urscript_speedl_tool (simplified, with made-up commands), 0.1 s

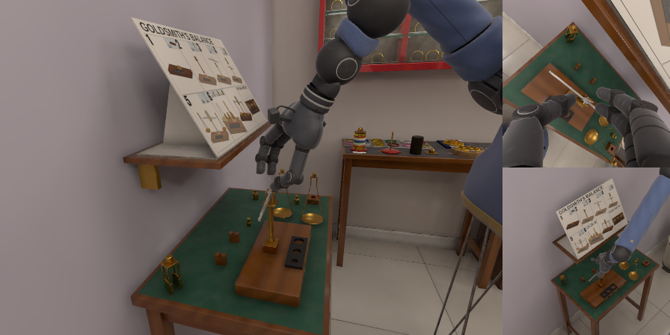R 39 218 565, -42 87 25, -30 -40 87, 33, tips 0 -28 176, 15 27 178, -15 28 178. Base. Camera 462, -1 33 94, 100 4 0

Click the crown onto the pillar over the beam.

speedl(in_tool([0.156, -0.153, 0.045, -0.14, 0.08, 0.32]), a=5)
rq_move(200)
set_thumb([0.000, 0.000, 0.000])
set_index([0.000, 0.000, 0.000])
set_middle([0.000, 0.000, 0.000])
set_base([0.000, 0.000, 0.00])
